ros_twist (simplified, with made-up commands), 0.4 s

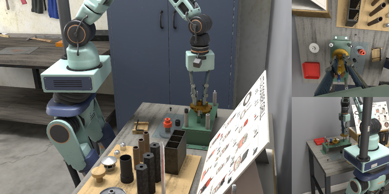R 504 -113 171, 0 0 -100, -99 -16 0, 19. Base. Camera 490 -1288 672, -15 91 -38, 99 14 -5

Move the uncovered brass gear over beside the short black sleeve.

twist: {linear: {x: -0.001, y: 0.000, z: -0.080}, angular: {x: 0.00, y: 0.00, z: 0.00}}
gripper: {position: 0.000}
cmd_vel: {linear: {x: 0.000, y: 0.000}, angular: {z: 0.000}}
